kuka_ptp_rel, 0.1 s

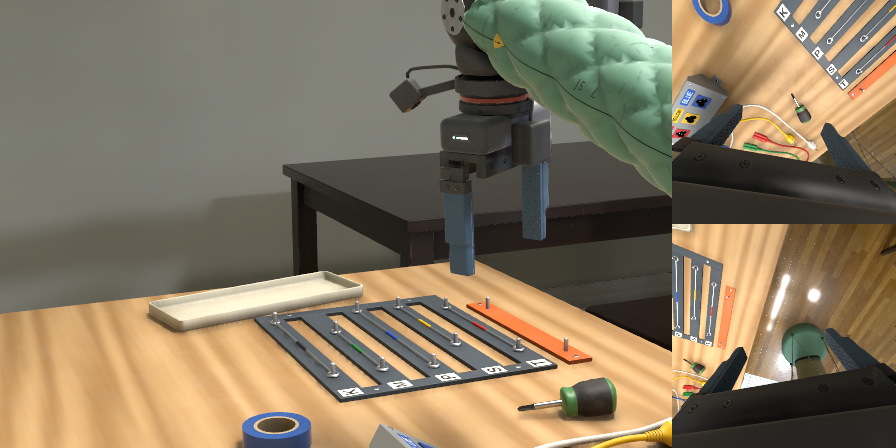R joints 105 21 -84 106 -73 97 -93, 634 97 1129, 0 0 -100, 0 -100 0, 110. L joints -13 84 32 119 98 -107 24, 530 586 1037, 0 -8 -100, -9 -99 8, 110. Torso joints 576. Camera 91 1450 1262, 57 -79 -21, -81 -58 -2

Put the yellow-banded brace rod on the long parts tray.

R: PTP_REL {A1 -0.10, A2 0.02, A3 -0.08, A4 0.08, A5 -0.12, A6 -0.10, A7 0.02}
L: PTP_REL {A1 2.38, A2 -0.12, A3 -2.77, A4 -0.21, A5 -0.06, A6 0.15, A7 -0.28}
SET_torso({t1 1.8})
